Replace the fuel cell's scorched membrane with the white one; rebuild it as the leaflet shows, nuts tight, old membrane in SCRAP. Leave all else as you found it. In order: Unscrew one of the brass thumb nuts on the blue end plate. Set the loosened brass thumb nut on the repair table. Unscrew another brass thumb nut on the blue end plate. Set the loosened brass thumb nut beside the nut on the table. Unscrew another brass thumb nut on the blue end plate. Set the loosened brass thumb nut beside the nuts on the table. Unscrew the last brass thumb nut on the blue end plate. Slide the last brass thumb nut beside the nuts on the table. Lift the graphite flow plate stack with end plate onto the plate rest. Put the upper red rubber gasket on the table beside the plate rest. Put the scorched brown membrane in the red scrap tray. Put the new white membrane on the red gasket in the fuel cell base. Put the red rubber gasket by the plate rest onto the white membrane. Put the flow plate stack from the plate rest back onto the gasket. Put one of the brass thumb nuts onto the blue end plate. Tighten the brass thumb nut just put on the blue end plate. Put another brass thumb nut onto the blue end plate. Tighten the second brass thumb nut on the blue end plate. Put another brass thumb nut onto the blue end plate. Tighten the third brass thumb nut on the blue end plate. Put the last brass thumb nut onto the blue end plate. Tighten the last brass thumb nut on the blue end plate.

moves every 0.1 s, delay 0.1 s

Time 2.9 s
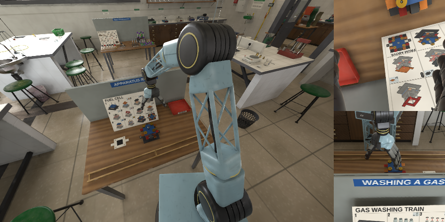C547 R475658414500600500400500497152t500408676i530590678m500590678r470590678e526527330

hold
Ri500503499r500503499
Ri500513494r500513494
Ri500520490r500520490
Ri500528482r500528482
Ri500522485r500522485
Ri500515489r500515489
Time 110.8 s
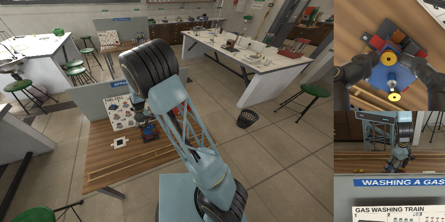C547 R454689388500600500565500576027t500473675i530615665m500524678r470614666e490535317

R500500499500551500500t500503501i500506495m500496500
R500500500500539500500
R500500500500518500500t500504500m500497500
R501500500500492499500t500506498i500499501m500491497
R501500500500468499500t500519492i500495504m500471487r500497503
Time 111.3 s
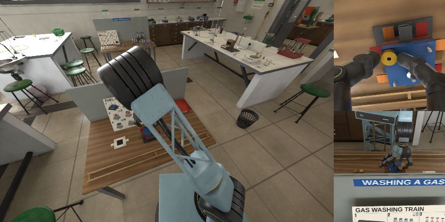C547 R454689388499600500599501513024t500475676i530625656m500522678r470624657e481538311

R500500500500453500500t500529486i500493506m500457475r500493506
R500499500500448500500i500493506m500459477r500492507
R500499500500448500500i500492506m500460478r500492506
R500499500500449501500t500527488i500492506r500492506
R500499500500449501500t500525489i500492506m500461479r500492506
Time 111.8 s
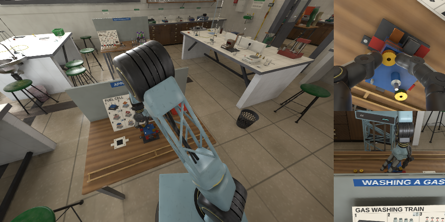C547 R454689388501600500561500580017t500478674i530617663m500519677r470617664e489535317

R500499500500449500500i500492505r500492505
R500499500500449500500t500518493i500495503m500472487r500495503
R500499500500449500500t500505498i500502499m500491497r500502499
R500499500500452500500t500499500i500506496m500500501r500506496
R500500500500470500500m500501500
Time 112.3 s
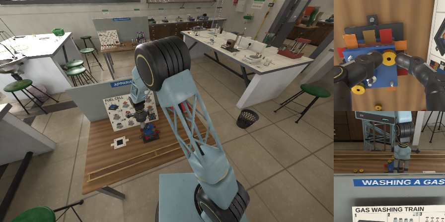C547 R454689388500600500470500595018t500478674i530608669m500519677r470608670e499534325

R500500501500494501500t500499500
R500500500500521501500m500500499
R500500500500542500500t500498500m500501499
R500500499499551500500m500502499
R500500500500552500500
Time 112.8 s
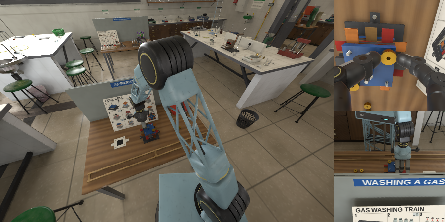C547 R454689388500600500474500597023t500475675i530613666m500522677r470613666e499534325

R501500500500551500500
R500500499500551500500i500503498m500502501r500503498
R501500500500551500500i500505496r500505496
R501500500500551500500t500498501i500511491m500503501r500511491e478505482
R500500499500551500500t500501501m500499501
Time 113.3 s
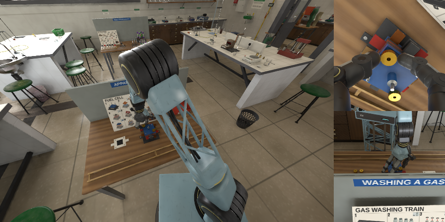C547 R454689388500600500565500576027t500474675i530616664m500524677r470616665e490535317

R500500499500551500500t500503501m500496501
R501500500500540500500
R501500500500519500500t500504500m500496500
Rt500508497i500498502m500488495r500499501
Rt500518493i500493506m500472487r500496504
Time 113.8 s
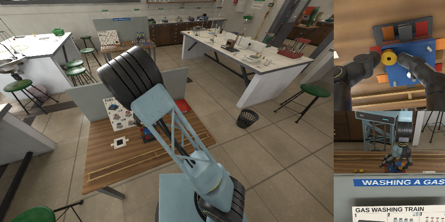C547 R454689388499600500599501512023t500475676i530624657m500522679r470624657e481537311

Rt500524489m500465481r500491507
R500499501500488499500t500518492i500492506m500473487r500491507
R500499501500468499500t500516494i500492506m500476490r500492506
R500499501500453500500t500513496i500492506m500480493r500492506
R500499500500449501500t500512496i500492505m500482493r500492505
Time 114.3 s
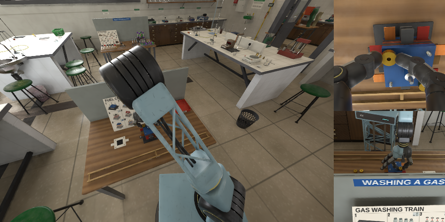C547 R454689388501600500594500533019t500477675i530615664m500519677r470615665e483537312

R500499500500448501500t500511497i500492505m500484494r500492505
R500499500500448500500t500510497i500492505m500484494r500492505
R500499500500449500500i500492505m500485495r500492505
R499499500500449500500t500510497i500492505m500486495r500492504
R499499500500448500500t500507498i500496502m500490497r500497501
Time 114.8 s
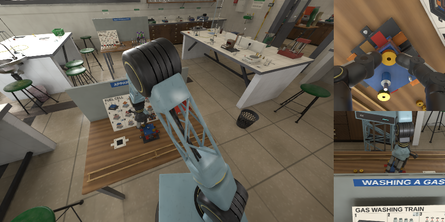C547 R454689388500600500527500596020t500477675i530604672m500520678r470604672e493534320

R500500500500448500500t500502499i500502499m500497499r500503498
R500500501500453501500t500499500i500505497m500500499r500506497
R500500501500471501500i500505497m500500499
R500500500500494500500t500499500m500501500
R500500500500521500500m500501500
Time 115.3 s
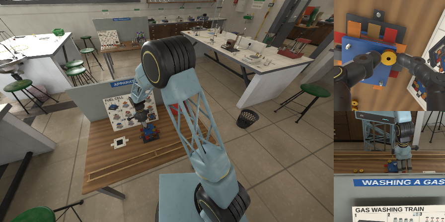C547 R453689388500600500447500585023t500475676i530603672m500521678r470604672e502534327

R500500500500541500500t500497500m500503500
R500500499499550500500
R500500499500552500500i500502499r500501499
R501500500500552500500t500499500i500510493m500502500r500510493
R501499500500551500500i500515490r500515490
